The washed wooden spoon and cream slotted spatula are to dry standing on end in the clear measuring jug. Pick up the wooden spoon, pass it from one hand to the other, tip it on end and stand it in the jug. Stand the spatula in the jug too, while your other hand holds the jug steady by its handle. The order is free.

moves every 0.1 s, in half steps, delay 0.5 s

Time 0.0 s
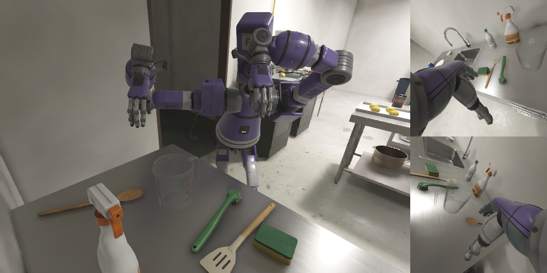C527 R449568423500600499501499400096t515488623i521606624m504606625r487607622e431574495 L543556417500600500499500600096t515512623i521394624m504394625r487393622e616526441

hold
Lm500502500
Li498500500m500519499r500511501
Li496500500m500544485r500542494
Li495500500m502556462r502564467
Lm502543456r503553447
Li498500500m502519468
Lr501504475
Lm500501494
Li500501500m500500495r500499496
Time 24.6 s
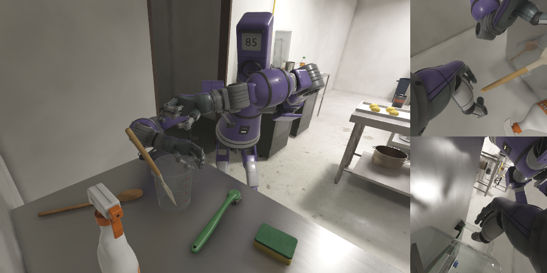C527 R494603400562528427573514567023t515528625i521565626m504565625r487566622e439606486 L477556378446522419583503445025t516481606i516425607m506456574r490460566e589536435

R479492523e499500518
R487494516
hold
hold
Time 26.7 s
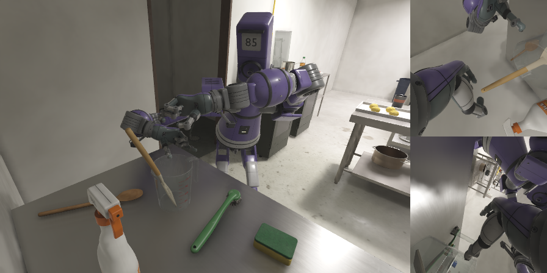C527 R483598414562528427573514567070t516488623i515601625m506544574r490541566e437606497 L477556378446522419583503445025t516481606i516425607m506456574r490460566e589536435

Lt498522505i505484503m499447530r498435541
Li504494500m500461510r499450518
Lt500505499i502499500m500482500r500472500
Lr500489498
hold
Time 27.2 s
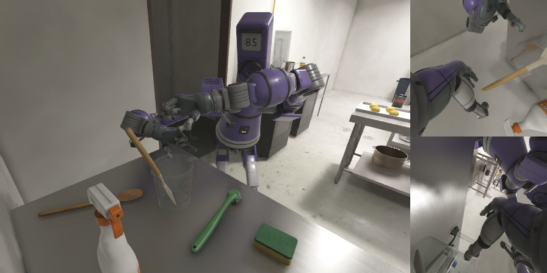C527 R483598414562528427573514567070t516488623i515601625m506544574r490541566e437606497 L477556378446522419583503445053t518494621i516406624m505446607r489459592e589536435

hold
Rt500502501i500501500 Lt500496501r500501500
R495500498506504500500t500511501i500495500 L503500501t500490502i500506501m500506500r500507500
R486500493513510499500t500516501i500489500 L504498500504500500500t500485501i500511501m500512500r500512500
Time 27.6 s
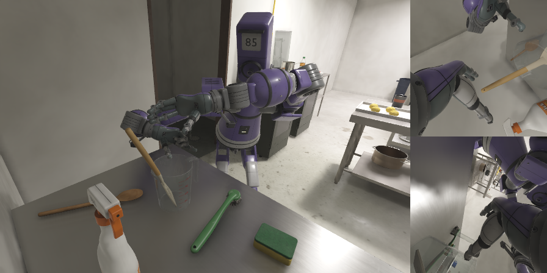C527 R483598414562528427573514567070t516488623i515601625m506544574r490541566e437606497 L477556378446522419583503445096t515512623i521395624m504396626r488398623e589536435

R476500488523518497500t500514499i500489498 L504498500508500503500t500486501i500512501r500512500
R467500483531524496500t500510494i500489491 L507498501510502504500t500490500i500511500m500512500r500512500
R461502479537528496500t499511487i500488483 L510498503514502503500t500489500i500511500m500512500r500512500
R458502476539532495500t500511484i501489484 L512496502516502502500t500489500i500511500m500512500r500512500
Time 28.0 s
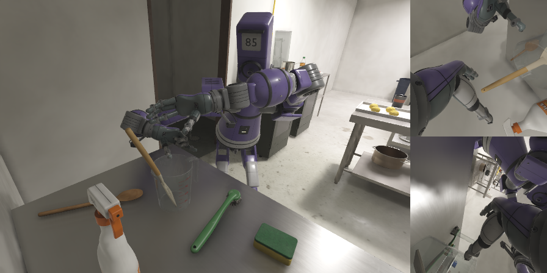C527 R483598414562528427573513567069t515488623i515601625m506544574r490541566e437606497 L477556378446522419583503445096t515510623i521395624m504394625r488394621e589536435

R457502474540536497500t500510488i501490491 L512496502514502503500t500489500i500511500m500512500r500512500
R457502472540536497500t501511493i501490497e487456501 L512496502514504503500t500499500i500501500m500501500r500504500
R457504474538536498500t501510498i500495500e488452496 L511498500515504505500t500488498i500507499m500504499r500504500
R455504473538538498500t501504499i501495500 L511496500517502504500t500499500i500504500m500504500r500503500
